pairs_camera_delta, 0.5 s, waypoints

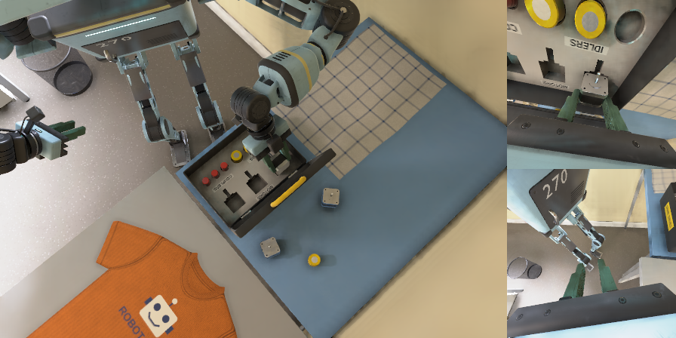R -448 -102 963, 40 -34 85, 87 45 -22, 25. L 68 -20 1012, 36 60 71, 76 -64 15, 42. Base. Camera 1829, -7 -32 -94

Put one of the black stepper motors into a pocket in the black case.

R: position x=+0 y=+0 z=+0 | L: position x=+1 y=+6 z=+18 rotation rx=-0.1 ry=+0.0 rz=+0.0 grip=-10 | base forward=+0 left=+0 turn_left=+0.0
